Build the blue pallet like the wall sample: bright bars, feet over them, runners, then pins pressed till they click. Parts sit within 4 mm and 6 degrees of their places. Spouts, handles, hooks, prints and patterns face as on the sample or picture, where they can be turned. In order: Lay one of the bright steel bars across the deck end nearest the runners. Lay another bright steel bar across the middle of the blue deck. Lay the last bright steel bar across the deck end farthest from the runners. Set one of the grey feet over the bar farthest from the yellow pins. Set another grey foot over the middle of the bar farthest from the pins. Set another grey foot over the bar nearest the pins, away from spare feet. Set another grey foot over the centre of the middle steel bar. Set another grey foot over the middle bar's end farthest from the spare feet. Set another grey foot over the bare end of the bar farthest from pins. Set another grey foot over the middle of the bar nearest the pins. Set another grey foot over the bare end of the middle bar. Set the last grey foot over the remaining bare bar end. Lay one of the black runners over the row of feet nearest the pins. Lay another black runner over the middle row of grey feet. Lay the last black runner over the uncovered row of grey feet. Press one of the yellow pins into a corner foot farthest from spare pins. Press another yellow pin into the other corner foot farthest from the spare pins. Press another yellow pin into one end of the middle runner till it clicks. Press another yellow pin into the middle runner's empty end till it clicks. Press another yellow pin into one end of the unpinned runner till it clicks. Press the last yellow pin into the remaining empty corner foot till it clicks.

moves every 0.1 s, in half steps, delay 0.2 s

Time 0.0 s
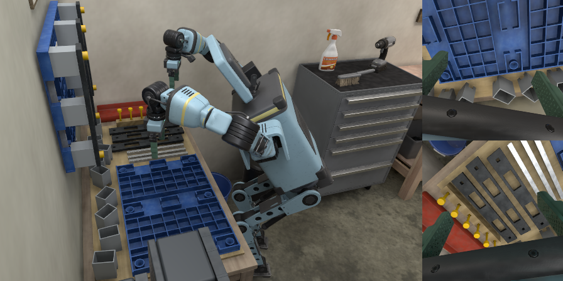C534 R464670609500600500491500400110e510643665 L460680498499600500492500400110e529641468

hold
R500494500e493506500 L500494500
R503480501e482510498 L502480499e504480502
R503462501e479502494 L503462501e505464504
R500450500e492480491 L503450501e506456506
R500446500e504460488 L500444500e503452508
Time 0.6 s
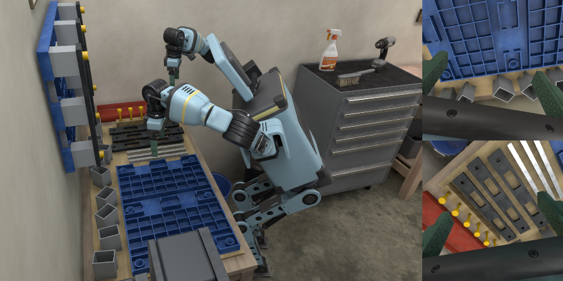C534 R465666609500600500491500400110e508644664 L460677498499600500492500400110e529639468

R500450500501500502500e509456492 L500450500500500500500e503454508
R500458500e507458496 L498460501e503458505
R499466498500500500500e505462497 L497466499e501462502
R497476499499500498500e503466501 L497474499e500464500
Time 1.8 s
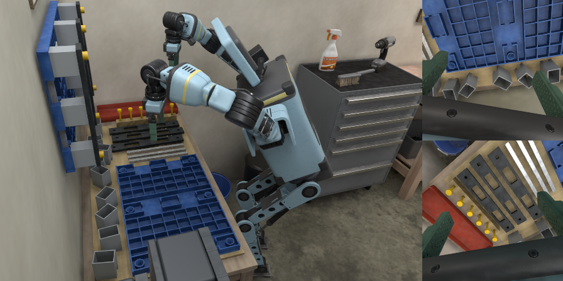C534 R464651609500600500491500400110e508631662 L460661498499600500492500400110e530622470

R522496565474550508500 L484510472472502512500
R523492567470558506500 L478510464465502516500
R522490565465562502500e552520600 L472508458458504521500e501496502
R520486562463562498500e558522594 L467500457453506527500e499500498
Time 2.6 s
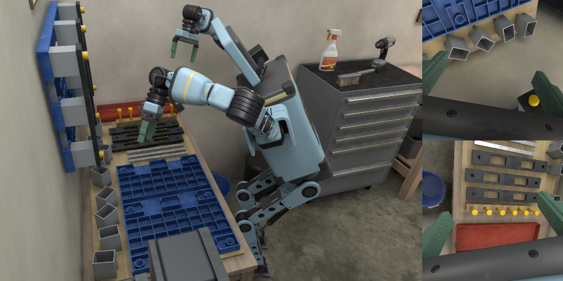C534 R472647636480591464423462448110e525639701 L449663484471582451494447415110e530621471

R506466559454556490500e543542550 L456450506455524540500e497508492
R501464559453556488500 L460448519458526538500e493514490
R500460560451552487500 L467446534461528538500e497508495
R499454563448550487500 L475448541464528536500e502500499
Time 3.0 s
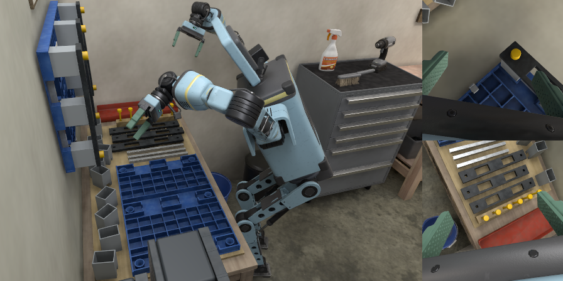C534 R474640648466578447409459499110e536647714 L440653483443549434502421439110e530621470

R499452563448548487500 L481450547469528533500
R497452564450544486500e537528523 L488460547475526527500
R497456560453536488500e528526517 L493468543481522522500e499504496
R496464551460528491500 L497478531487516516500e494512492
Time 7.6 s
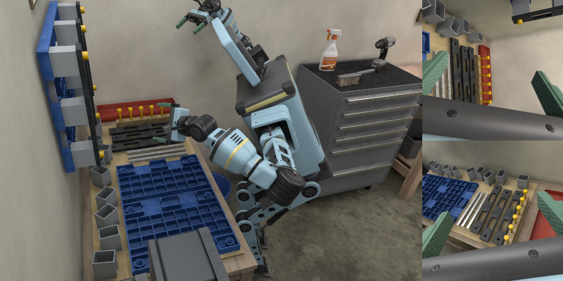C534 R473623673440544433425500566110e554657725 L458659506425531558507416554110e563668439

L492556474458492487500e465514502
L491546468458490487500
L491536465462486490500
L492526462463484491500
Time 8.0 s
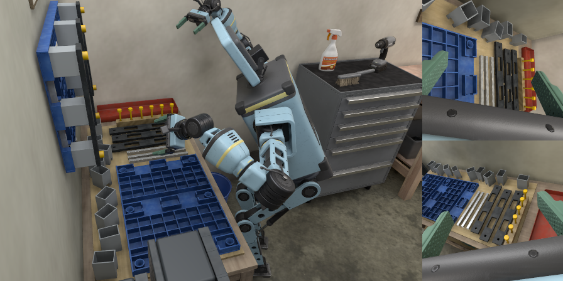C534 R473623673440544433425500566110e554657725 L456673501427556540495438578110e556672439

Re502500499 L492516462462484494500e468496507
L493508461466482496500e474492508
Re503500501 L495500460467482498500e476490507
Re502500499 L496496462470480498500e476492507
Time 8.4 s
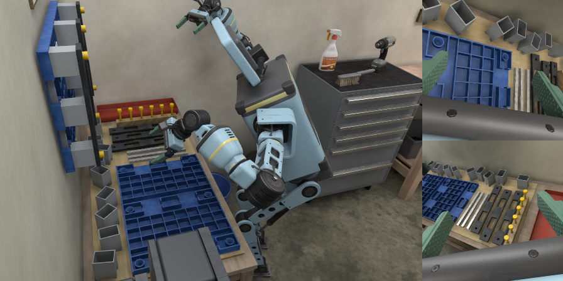C534 R473623673440544433425500566110e554657725 L454678493427567514482463591110e548673440

L497486463474480501500e478492507
L499484467476482499500e479488509
L501484468478482500500e481486508
L501482473481484503500e489488505
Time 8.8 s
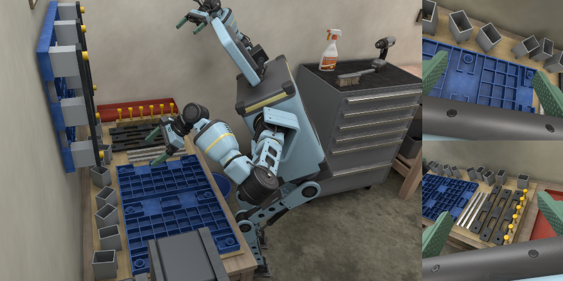C534 R473623673440544433425500566110e554657725 L454676484428568488469483593110e543671441

L502482477483486504500
L503482479487488502500
L503486483488490501500
L504488488491492501500
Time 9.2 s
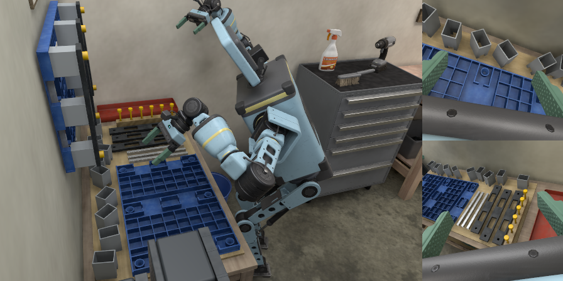C534 R473623673440544433425500566110e554657725 L454673479429565472459494591110e540669443

L502492492494494502500
L501494494497496502500
hold
hold
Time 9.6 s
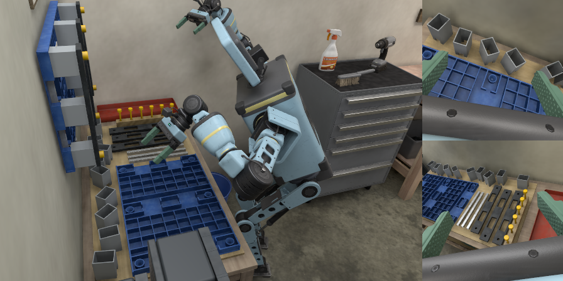C534 R473623673440544433425500566110e554657725 L455670476431562463453500588110e539668443

hold
R501524502506510494500 L497520531503502493460
R503548505512518489500 L493538565507502488460e461482517
R504564509514522486500 L489550584507504486460e445484525
R505570511513526484500 L490550589509504484460e436488533
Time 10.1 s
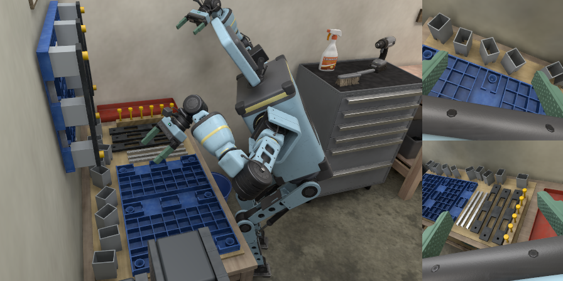C534 R473625673439546435427500568110e555657726 L454671478431563464453500588105e537668444

R506572508512526482500 L490556593508504483460e432488538
R507572507514526481500 L490554593508506483461
R508572509514526481500 L490554593509506482500
R508572509511526481500 L490556593509504482500
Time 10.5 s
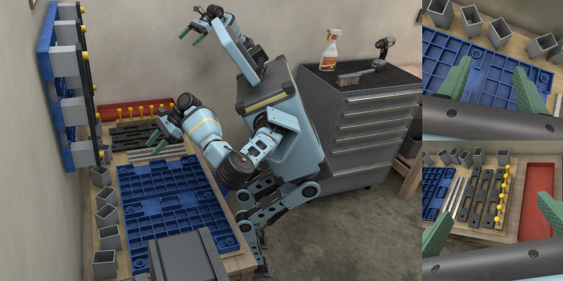C534 R474639675435559452441500581110e560660728 L452682498438573469455500590047e523664451

R508572509510526479500 L490556593508504483500
R509572511510526479500 L490554593508506483500e441500556
R511572509509526477500 L492554592508506483500
R510572508507526478500 L492554592508504483500
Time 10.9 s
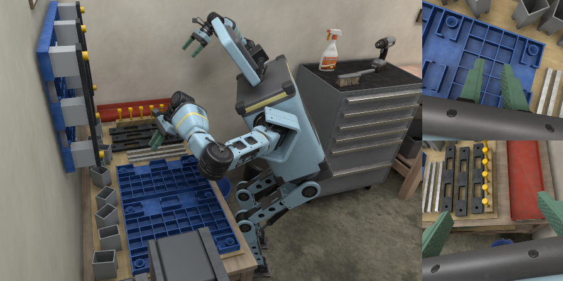C534 R476653677436570469456500590110e561662728 L450693516447581475458500591023e508664462

R509572506507526478500 L490554593508504483500
R510574508504526478500 L490554593508506483500
R512574507504524478500 L492554592508506483500
R513574506503524476500 L492554592508504483500
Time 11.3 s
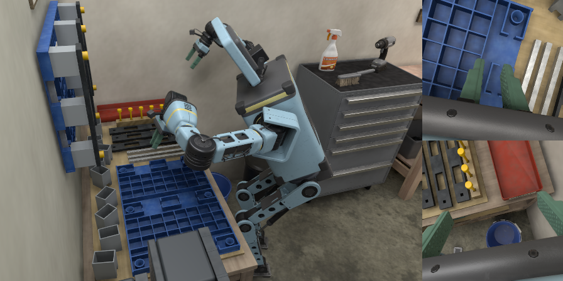C534 R478669678444582485474500597110e560664728 L448705536457588481461501592023e496667476

R511568505501524480500e492502498 L492554592508504483500e467520573
R509560503501520483500e496504501 L492554589508506483500
R507536503501510490500e497502499 L494552588506506484500
L493552584507504486500
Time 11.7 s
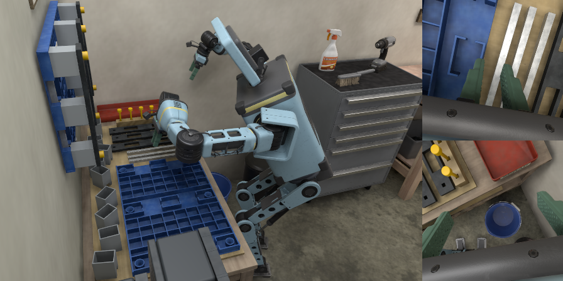C534 R481687680459591498495500600110e558665728 L446718559471595488465501594023e487672493

R500500500500500500500 L493546569507502488500
L494538552503502491500
L497520528501502494500
L499506510
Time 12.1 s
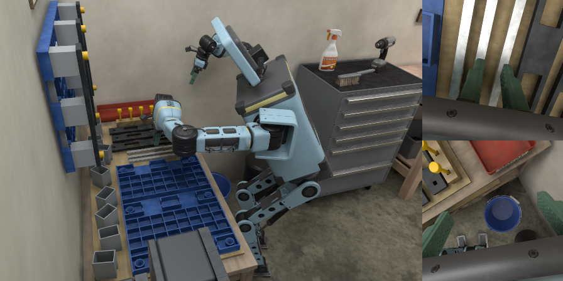C534 R482692680463593500500500600110e558666728 L444730577481598494468500595023e483678509

hold
hold
L500524500503500501500
L500546500504500502500
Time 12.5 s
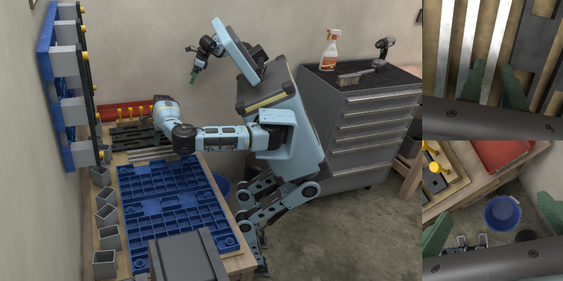C534 R482692680463593500500500600110e558665728 L444732580484599494469500595023e483679513

L500550500
L500536500
L500520500
hold
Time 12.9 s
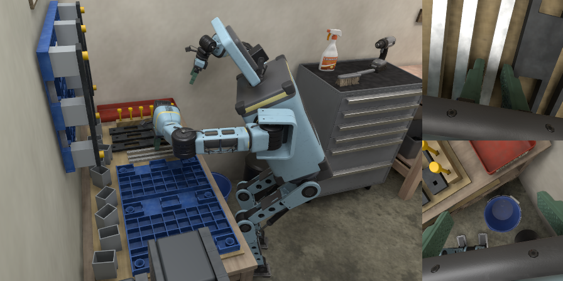C534 R482692680463593500500500600110e558666728 L444740580483598496469499595023e483684512

L500502500
hold
R500500500 L500502500500500500477
hold
hold
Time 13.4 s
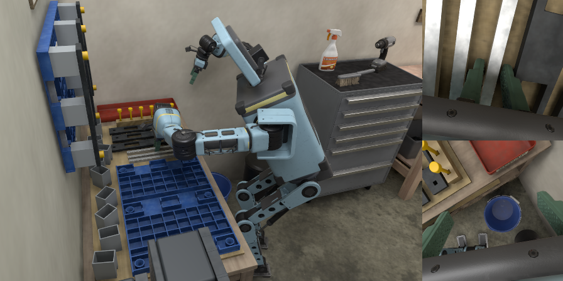C534 R482692680463593500500500600110e558665728 L444742581483598496469499595023e483685512

hold
L500498500
L502476492
L504452478
L509444453
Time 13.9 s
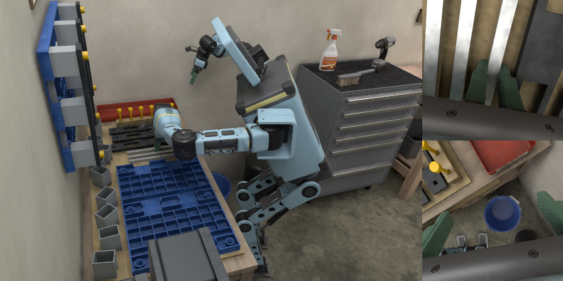C534 R482692680463593500500500600110e558666728 L444742580483598496469499595014e483685512

L515452432
L518470418
L520484415499500498500
L519496417
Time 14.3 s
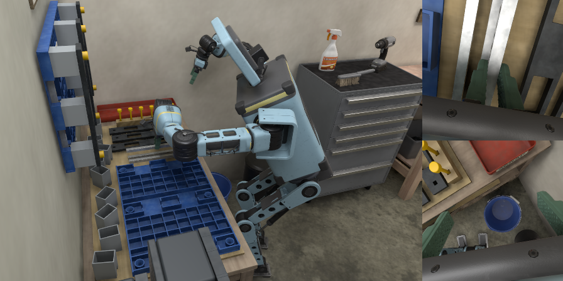C534 R482692680463593500500500600110e558666728 L446732571483598496469498595014e485680502

L518504426497500499500
L514512438e524498450
L509514453
L507508474
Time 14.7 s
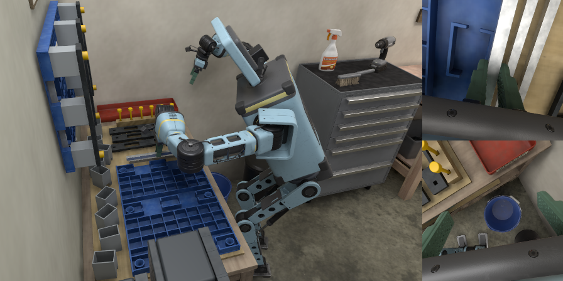C534 R482692680463593500500500600110e558666728 L450731553483598495469499595014e490680485

hold
hold
hold
hold
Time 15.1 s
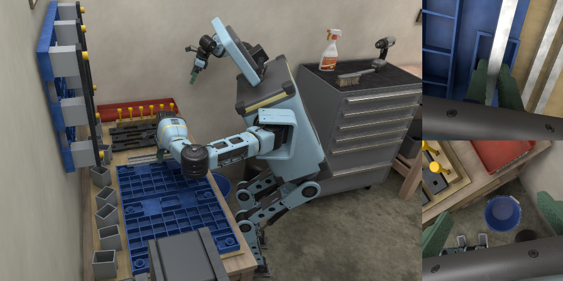C534 R482692680463593500500500600110e558665728 L452733547483598495469500595014e493680480

L497500499
L497504499497500499500
L500512500
L501520502
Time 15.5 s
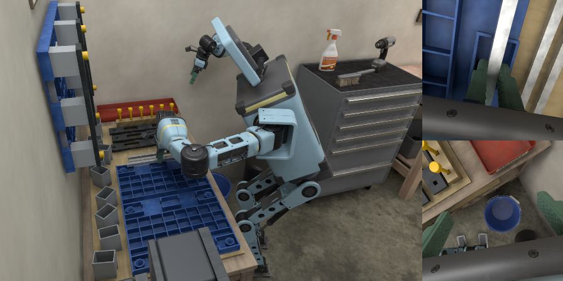C534 R482692680463593500500500600110e558665728 L451733547483598495469500595014e493680480

L500524500
L500526500
L500524500
L501520502
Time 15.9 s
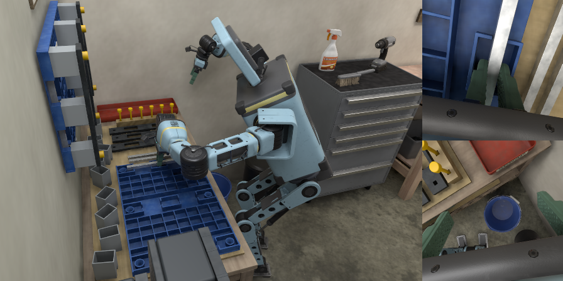C534 R482692680463593500500500600110e558665728 L451738547484598494469501595014e493682481

L500512500
hold
hold
hold
L500502500500500500510
